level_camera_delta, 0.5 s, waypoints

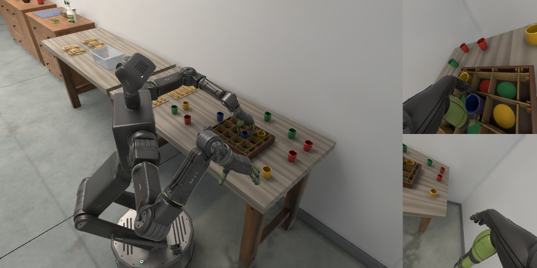R 121 720 664, 0 100 0, 98 0 22, 96, tips 15 -12 123, 21 106 124, 4 106 125, -13 107 122, -28 104 102. L 238 947 1222, -1 100 -1, -100 -1 4, 37, tips 15 -19 124, 24 -72 126, 6 -70 125, -10 -42 57, -22 -41 52. Base. Camera 1012, 0 62 79, 100 0 0

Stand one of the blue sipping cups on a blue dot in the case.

R500500500 L499498500500498500536t500520500i500478500m500475500r500502503l501502503 B500500500
